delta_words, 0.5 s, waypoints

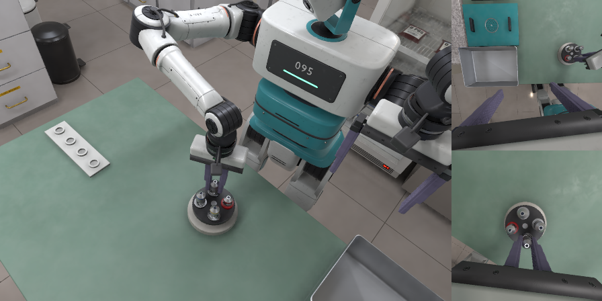R 44 745 473, 0 100 0, -97 0 25, 23. L 320 491 333, 0 100 0, -81 0 59, 128. Base. Camera 824, 8 78 62, 100 -10 0

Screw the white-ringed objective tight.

R left 1 cw 17 close 23 B500500500
